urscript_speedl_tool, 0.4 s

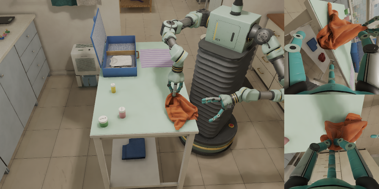R 181 874 1006, -4 99 -11, 80 -3 -60, 2, tips 0 -6 148, 9 7 148, -7 6 148. L 383 969 979, -93 37 -7, -36 -92 -17, 142, tips 0 81 147, 70 -40 147, -70 -40 147. Base. Camera 1855, 0 66 75, 100 1 0

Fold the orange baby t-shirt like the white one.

speedl(in_tool([-0.020, 0.022, -0.123, -0.04, -0.14, 0.01]), a=5) # right
rq_move(204) # right
set_thumb([0.000, 0.000, 0.000]) # right
set_index([0.000, 0.000, 0.000]) # right
set_middle([0.000, 0.000, 0.000]) # right
speedl(in_tool([0.000, 0.000, 0.000, 0.00, 0.00, 0.00]), a=5) # left
rq_move(0) # left
set_thumb([0.000, 0.000, 0.000]) # left
set_index([0.000, 0.000, 0.000]) # left
set_middle([0.000, 0.000, 0.000]) # left
set_base([0.000, 0.000, 0.000])
